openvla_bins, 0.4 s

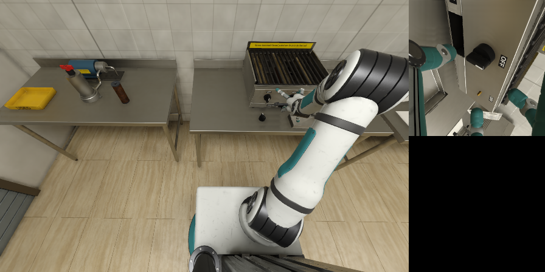R 519 -199 889, 36 -32 88, 73 -48 -48, 84, tips 0 -50 146, 112 -37 129, 29 40 146, -29 40 146, -109 -35 133. Base. Camera 803, 0 -54 -84

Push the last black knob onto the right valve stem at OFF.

110 129 123 72 113 124 137 128 128 128 128 128 128 128 128 128 128 128 128 128 128 128 128 128 128
